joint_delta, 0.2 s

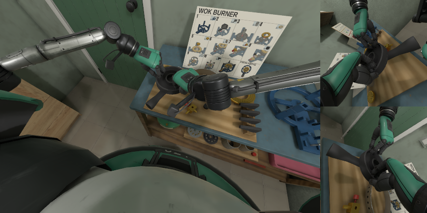R joints 115 32 -123 136 29 -58 82, 387 10 148, 29 -5 -96, 70 69 18, 0, tips 15 40 123, 24 54 126, 6 54 125, -10 42 56, -22 42 51. L joints 69 65 -73 110 115 -52 -71, 444 125 146, 20 -21 -96, 12 97 -19, 0, tips 16 -40 124, 25 -54 125, 6 -54 126, -10 -43 55, -22 -41 51. Torso joints 278. Base. Head 14 57. Camera 106 17 512, 45 13 -89, 24 -97 -2

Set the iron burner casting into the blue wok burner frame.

R531540487503516578437501t506539476i494476487m499479487r500499501l500500500 L509534498553460540585500t506459475i494520490m498523485r500500500l501501500 B500500500
